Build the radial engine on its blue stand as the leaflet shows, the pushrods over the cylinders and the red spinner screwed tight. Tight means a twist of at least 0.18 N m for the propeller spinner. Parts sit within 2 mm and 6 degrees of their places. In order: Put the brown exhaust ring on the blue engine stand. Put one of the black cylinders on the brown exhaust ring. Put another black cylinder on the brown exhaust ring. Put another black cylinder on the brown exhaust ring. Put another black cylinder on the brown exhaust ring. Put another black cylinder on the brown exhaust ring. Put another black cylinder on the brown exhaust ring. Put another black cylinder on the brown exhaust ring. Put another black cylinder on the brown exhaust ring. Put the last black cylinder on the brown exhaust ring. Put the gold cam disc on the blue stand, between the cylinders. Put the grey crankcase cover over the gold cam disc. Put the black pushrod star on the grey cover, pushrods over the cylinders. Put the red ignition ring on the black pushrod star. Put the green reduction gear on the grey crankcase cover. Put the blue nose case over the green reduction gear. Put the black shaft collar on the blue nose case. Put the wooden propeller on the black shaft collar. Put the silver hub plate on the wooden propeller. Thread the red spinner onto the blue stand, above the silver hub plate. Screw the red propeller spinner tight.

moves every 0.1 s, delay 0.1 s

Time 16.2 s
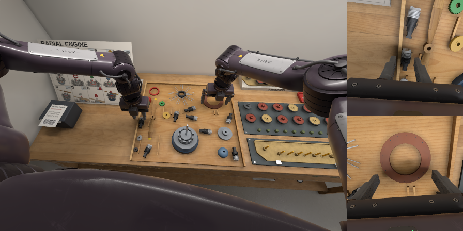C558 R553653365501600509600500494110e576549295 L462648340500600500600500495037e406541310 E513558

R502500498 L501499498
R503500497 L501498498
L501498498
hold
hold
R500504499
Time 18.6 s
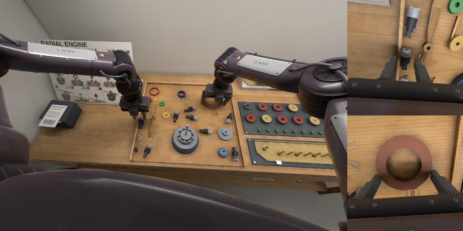C558 R551652363501600509600500494104e579547294 L462648340500600500600500495037e406541310 E513558

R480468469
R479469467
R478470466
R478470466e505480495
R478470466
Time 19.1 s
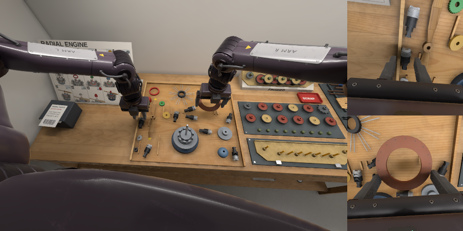C558 R539635346501600509600500494104e587535290 L462648340500600500600500495037e406541310 E513558

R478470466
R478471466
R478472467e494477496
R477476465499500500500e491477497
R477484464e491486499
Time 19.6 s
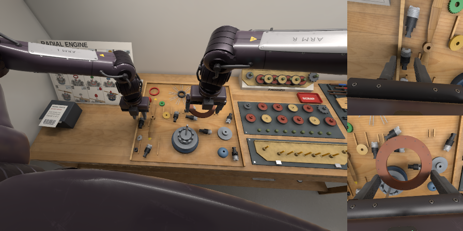C558 R527619328501600509600500494104e586524287 L462648340500600500600500495037e406541310 E513558

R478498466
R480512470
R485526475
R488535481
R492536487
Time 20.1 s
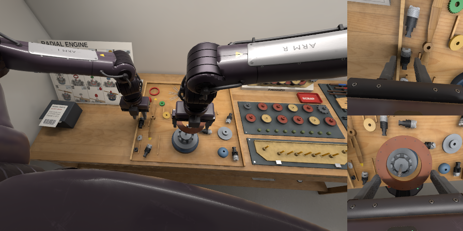C558 R516625312501600508600499494104e580528291 L463648340500600500600500495037e406541311 E513558

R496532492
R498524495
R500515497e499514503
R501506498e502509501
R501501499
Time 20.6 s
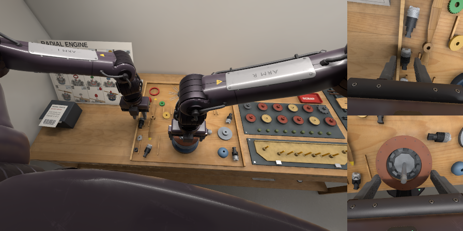C558 R514639309501600508600499494104e579537294 L463648340500600500600500495037e406541311 E513558

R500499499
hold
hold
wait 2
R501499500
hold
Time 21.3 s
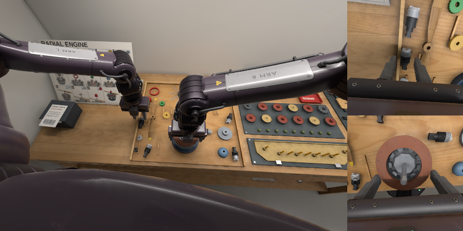C558 R514639309501600508600500494104e578537294 L463648340500600500600500495037e406541311 E513558

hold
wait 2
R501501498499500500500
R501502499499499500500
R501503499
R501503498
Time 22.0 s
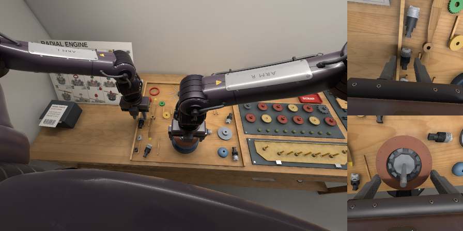C558 R514639310501600507600499495104e578537294 L463648340500600500600500495037e406541311 E513558

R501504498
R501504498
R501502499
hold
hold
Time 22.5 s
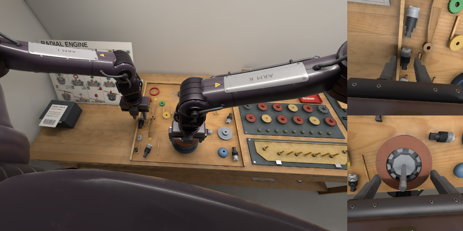C558 R514641310501600507600499495104e578538294 L463648340500600500600500495037e406541311 E513558

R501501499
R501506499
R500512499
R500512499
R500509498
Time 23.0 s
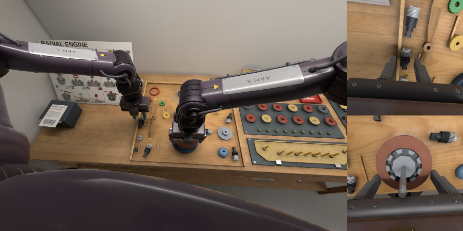C558 R514644310501600507600499495104e577540294 L463648340500600500600500495037e406541311 E513558

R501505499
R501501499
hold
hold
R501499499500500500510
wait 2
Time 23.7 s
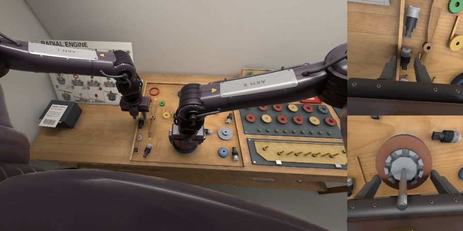C558 R514647310501600507600499495104e577542295 L463648340500600500600500495037e406541311 E513558

hold
hold
hold
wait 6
L501500499
L501502499
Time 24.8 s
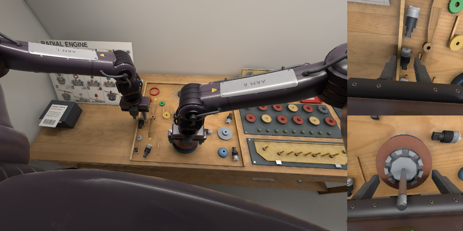C558 R514647310501600507600499495110e577542295 L463648340500600500600500495037e406541311 E513558

L501503499
L501504499
L502505499e502507502
L501505499e500509501
L501504499500501499500e499507500
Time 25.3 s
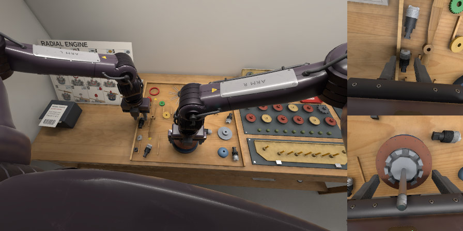C558 R514647310501600507600499495110e577542295 L463651340500600500600500495037e406544311 E513558

L501504499
R500500498 L501505499
L501505499
L500504499
L500503499
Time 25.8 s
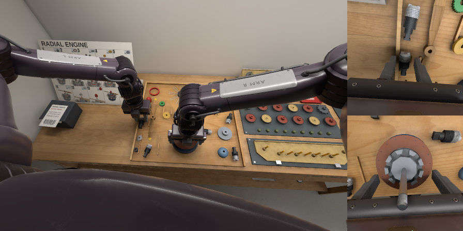C558 R514647309501600507600499495110e577542295 L463654340501600500600499494037e406546311 E513558

L501502498
L501501498
hold
hold
L501499499500500501472
hold
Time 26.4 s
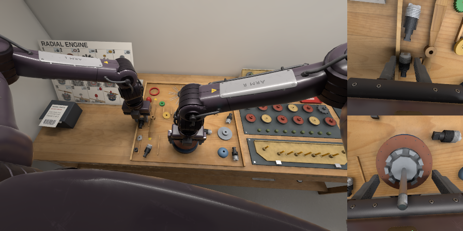C558 R514647309501600507600499495110e577542295 L463655340501600500600499494037e407546312 E513558

hold
hold
hold
hold
hold
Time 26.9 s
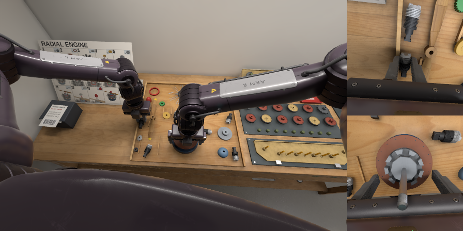C558 R514647309501600507600499495110e577542295 L463655340500600500600500494023e407546312 E513558

hold
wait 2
R501486499 L501487498501499499500
R502471500500499500500 L502475498501498499500
R503459502500496500500 L505472496500495500500
R506453505500494500500 L509476493499492501500
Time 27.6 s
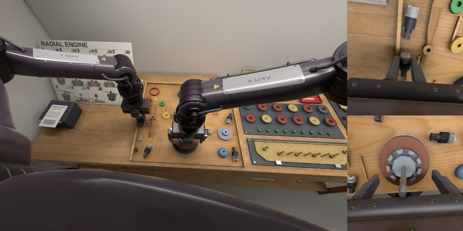C558 R515639310501600507600499497110e580536293 L464649340501600501600499497023e405543310 E513558

R509454508500491500500 L514483492500488501500
R510460511499487499460e506468489 L518490491500484500500
R512471513499485499460e502472490 L519494490500482500500
R512482514499484499460 L518495490500482500500
R514492515499483499500 L519495490500483500500
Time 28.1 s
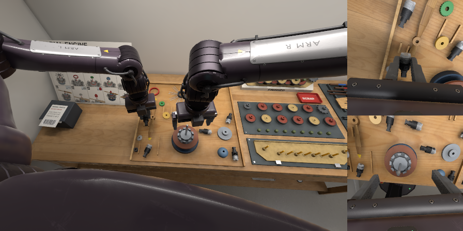C558 R519618316500600506598498519101e584521288 L472642336500600500597500525023e409543313 E513558

R514497516499482499460 L519495489499483500500
R514499516499482499460 L520495489500482500500
R514499517499482499467 L519496489500482500500
R515501516499481499500 L519496489500482499500e515499507
R514503515500481499500 L519495489500482499500e515499506
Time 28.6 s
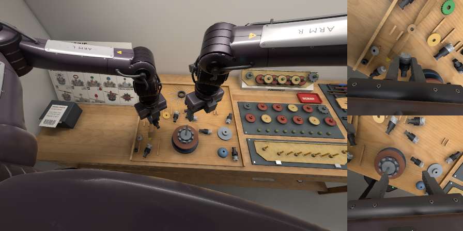C558 R527617326500600504586498552057e585519286 L482640330500600500583500556023e416544316 E513558

R514508516500482500500e498502500 L519495490500482500500e516501507
R515511516499482500500 L519495489499482500500e519497507
R514512517499482500500 L520495490500482500500e520493507
R514516515499482499500 L518497489500483500500e518496506
R514516515500481499500 L518496490500484500500
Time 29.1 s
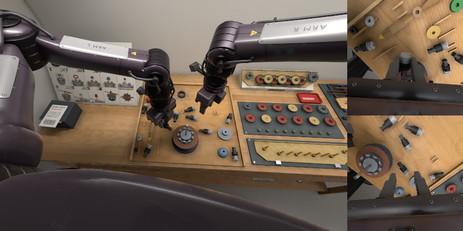C558 R534622335500600502565498576037e584520287 L492638326501600500561499579023e423542319 E513558

R513515516500481500500 L516497491500485500500e516498505
R513515515499482500500 L512501492500488500500e515495503
R513514515499483500500e495515506 L508502495500492500500e510496502
R511513512500486500500e498517506 L504500497500496500500e505500502
R509509510500489500500e497512505 Le502500501
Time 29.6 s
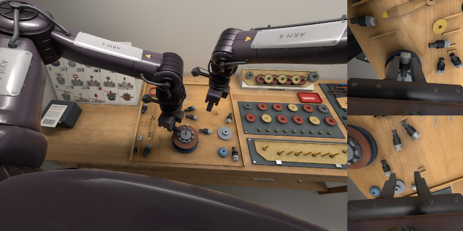C558 R542631345500600500532500595037e580526290 L499637322501600500540500592023e431540321 E513558

R505505504500494500500 L500500498
hold
hold
R500499499500500500500
hold
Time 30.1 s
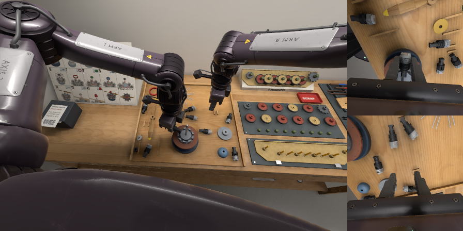C558 R543633347500600500525500597037e580527291 L499637321501600500539499592023e431540321 E513558

hold
hold
hold
R500499497 L499500499
hold
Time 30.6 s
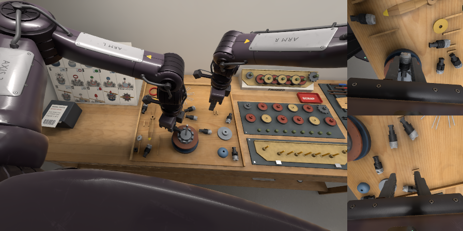C558 R543633346500600500524500597037e580527291 L499637321501600500539500592023e431540321 E513558

hold
R499500499
hold
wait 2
L500501498
L500502497
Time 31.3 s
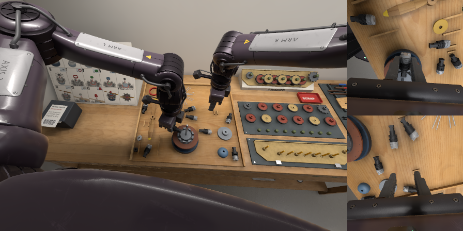C558 R543633346500600500525500597037e580527291 L499638321501600500539500592023e431540321 E513558

L500504498
L500505499
hold
hold
hold
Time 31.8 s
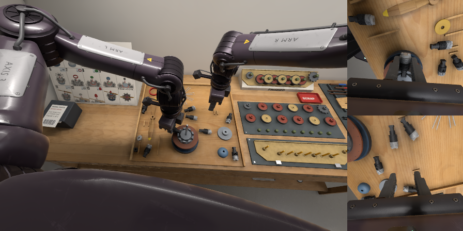C558 R543633346500600500525500597037e580527291 L499640321501600500539500592023e431541321 E513558

L500502499
L500505499
L500506499
L500505499
L500503499
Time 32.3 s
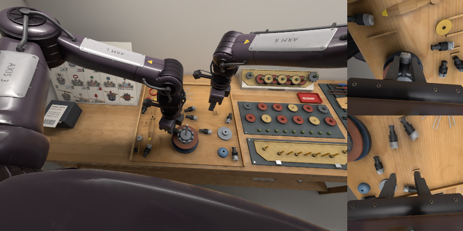C558 R543633346500600500525500597037e580527291 L499642321501600500539500592023e432543322 E513558

hold
hold
hold
L500499499500500500510
L500499499500500500508
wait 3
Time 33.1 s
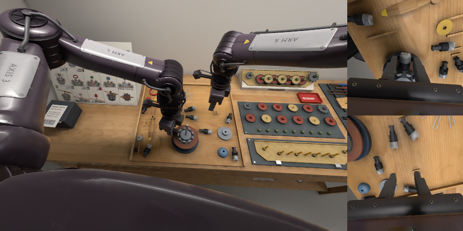C558 R543633346500600500525500597037e580527291 L499642321501600500539500592033e431543322 E513558

hold
hold
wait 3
L499493499500502500500
L496486500500505500506
L492486502500509500500
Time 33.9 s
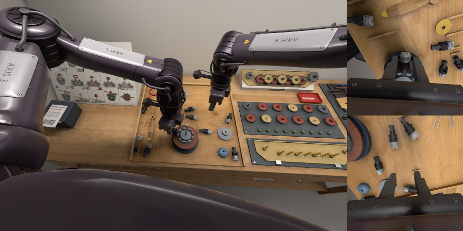C558 R543633346500600500525500597037e580527291 L498640321501600500543500590031e430541321 E513558

L489489503500513500500
L487493503500516500500
L487496504500517500500e489491496
L486498504500517500500
R499500498 L485498505501518500500
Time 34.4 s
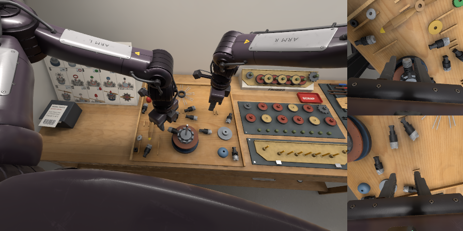C558 R543633346500600500525500597037e580527291 L491636324501600500567500574037e424537319 E513558

R491507497 L486498505501518500500
R481516495 L486497505500517500500
R473523494 L486497504500517500500
R469526494 L485498504500518501500
R471524494 L485498504501518501500
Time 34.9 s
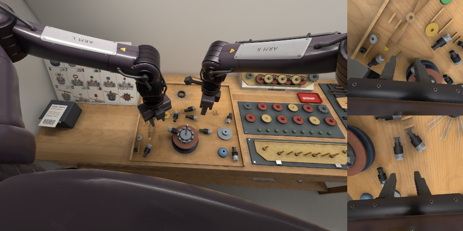C558 R532643345500600500525500597037e573534294 L483635327501600500588499547037e417535316 E513558

R477518495 L486497505501518500500
R488509496 L487497504500518500500e492494495
R497502498 L487497504500517500500
L487498504500517501500
L487498505500518500500
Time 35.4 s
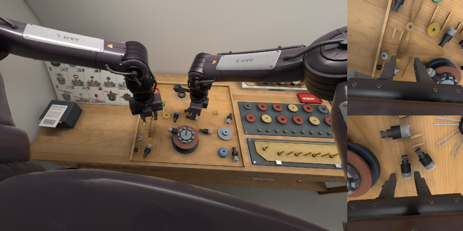C558 R526648344500600500525500597037e568538296 L475634330501600500599499514037e411532312 E513558

L486497505501518500500
L487497504501517500500
L489498503500514500500
L492498502500510501500
L496498500500506501500
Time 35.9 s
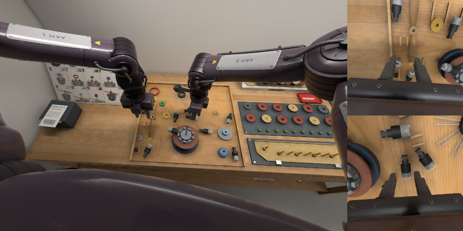C558 R526648344500600500524500597037e569538296 L469633333501600500599499485037e407532309 E513558

hold
hold
hold
R501504499500499500500
R502508499
R502512499500499500500
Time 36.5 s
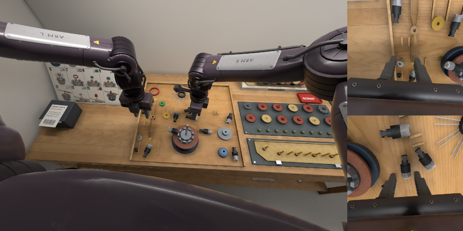C558 R526650344500600500524500597037e568539296 L468633333500600500599500484037e406532309 E513558

R501513500
R500513500e498516502
R501512498e501517502
R501507498 L501499499
hold
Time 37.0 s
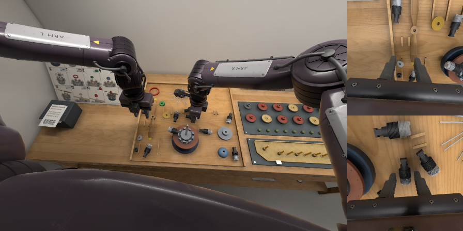C558 R526657344500600500523500597037e568546297 L468633333500600500599500484037e406531309 E513558

hold
R501499499500500500472
R501499499
hold
hold
hold
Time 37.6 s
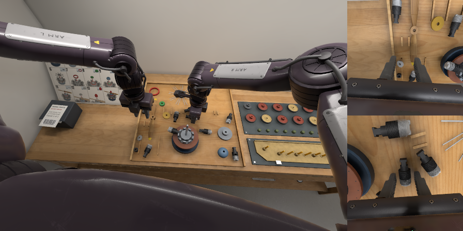C558 R526657344500600500523500597036e568546297 L468633333500600500599500484037e406532309 E513558

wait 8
R501499499
hold
hold
R504490494501502500500
R508480488501504500500
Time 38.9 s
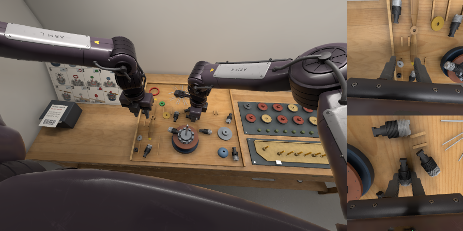C558 R526657344500600500523500597023e569544296 L468633333500600500599500484037e406532309 E513558

R514476479500507500500
R518477470499510500500 L502500499
R516478464499513501500 L511503503
R512479459500515500500 L521507508
R505481457500516500500 L530512512
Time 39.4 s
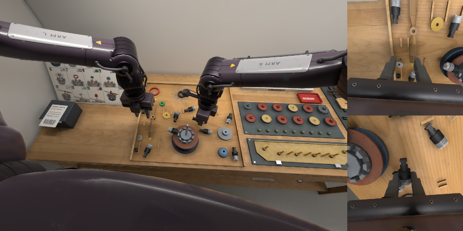C558 R534644329500600500541500591023e587535290 L472635335500600500599500484037e411532312 E513558

R495484457499516500500 L535514515e539505520
R487489459499515500500 L538515516e544507519
R482495463499513500500 L539515516
R483501472499510500500 L539515516
R487503482500507500500 L537514515
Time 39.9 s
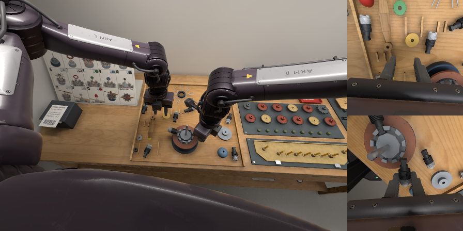C558 R528639308500600500564500576023e590536289 L491644344500600500599500484037e433538322 E513558

R494502490 L531512512
L524509509
L513504504501500499500
L504500500
hold
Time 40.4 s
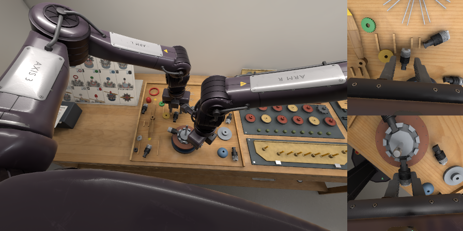C558 R525640304500600500568500573023e589537289 L504649349500600500599500484037e444542323 E513558

hold
hold
hold
R500500500
hold
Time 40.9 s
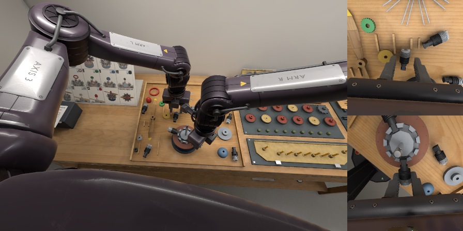C558 R526640305500600500568500574023e589537289 L504649349501600500599499484037e444542323 E513558

hold
hold
R499500499
R499501498
R499502498
R500503498
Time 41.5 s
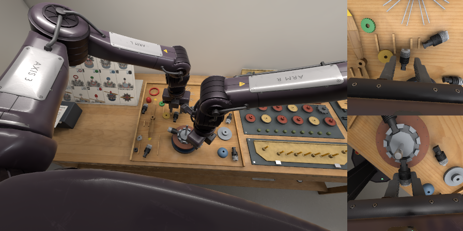C558 R525640305500600500568500574023e589537290 L504649349501600500599499484037e444542323 E513558

R500503499
R500503499
R500502499
R500501499
hold
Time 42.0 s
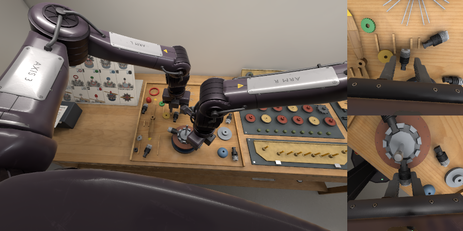C558 R525642305500600500568500574023e588538290 L504649349501600500599499484037e444542323 E513558

hold
R500502499 L499503499500501500500
R500505499 L499507499500503500500
R500506499 L500510498
R500505499 L500512498500502500500
R500503499 L500513498
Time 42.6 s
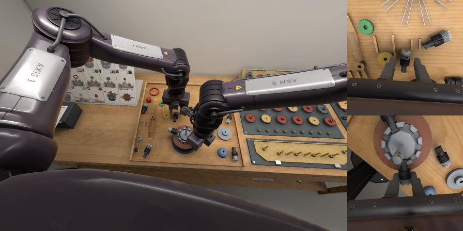C558 R525644305500600500568500574023e588540290 L504652349501600500598499481037e445544323 E513558

L500511499
L499506499
hold
hold
L500499499
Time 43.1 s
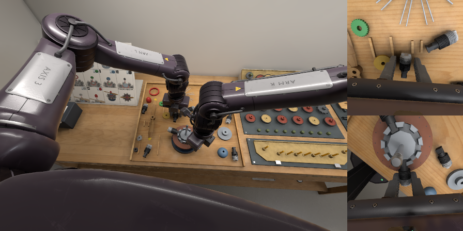C558 R525645305500600500568500574023e588540290 L504656349501600500598499480037e446546323 E513558

R500500499500500500510 L500499499500500500472
R500500499500500500508
L500499499
hold
hold
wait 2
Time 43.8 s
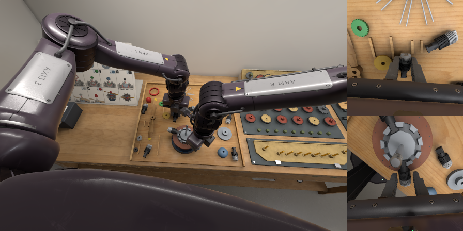C558 R525645305500600500568500574031e588540290 L504656349501600500598499480023e446546323 E513558

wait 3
R499499498
hold
R500499499
hold
hold
R501488498500499500500
R503477498500498500506 L500497498
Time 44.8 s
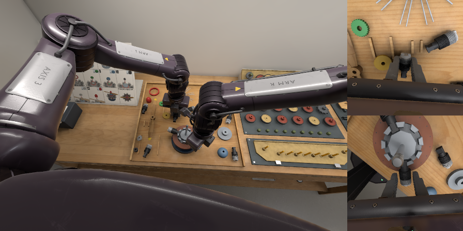C558 R525643304500600500567500574031e588539290 L504656349501600500598499480023e446546323 E513558

R508476496500495500500 L503488494
R514480492500492500500e514483489 L507478489
R521487490500488500500 L513470481e503484499
R526494488500484500500 L517467474500501500500e508480498
R528498487500483500500 L520472470e511484498
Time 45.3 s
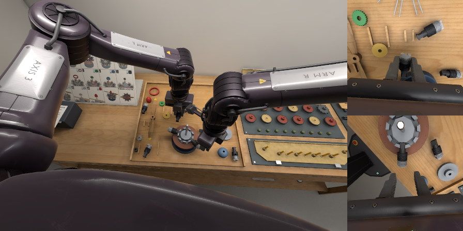C558 R533634301500600500555500584037e595531285 L508646343501600500598499480023e446541323 E513558

R529499487500483500500 L520479470499501500500e511493499
R528500488500483500500 L516488476
R526500489500484500500 L511497483
R522500490500486499500 L505500490
R516499492500490499500 L501499496500501500500
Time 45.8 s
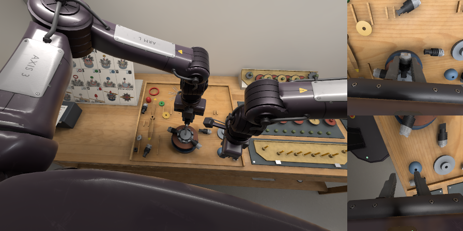C558 R549634295500600500523500597037e609528272 L517638330501600499598499478023e450536323 E513558

R508499495500495500500
R502499498500498500500
hold
L499500500
hold
